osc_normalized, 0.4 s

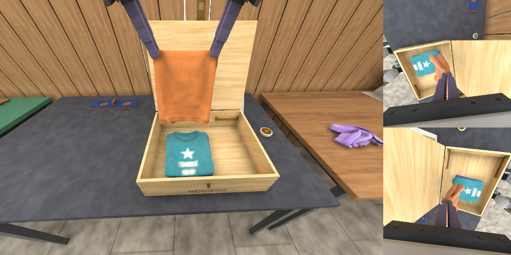R 567 -67 1208, 25 26 -93, -96 -3 -26, 4. L 561 104 1208, 27 -23 -94, 96 3 27, 5. Base. Head 0 42. Camera 154 0 1289, 74 0 -67, 0 -100 0

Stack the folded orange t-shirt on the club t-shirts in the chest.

[0.331, 0.015, -0.158, -0.004, -0.035, 0.003, 0.96, 0.327, 0.015, -0.153, -0.005, -0.036, -0.003, 1.00, 0.000, 0.000, 0.000, 0.000, 0.000]
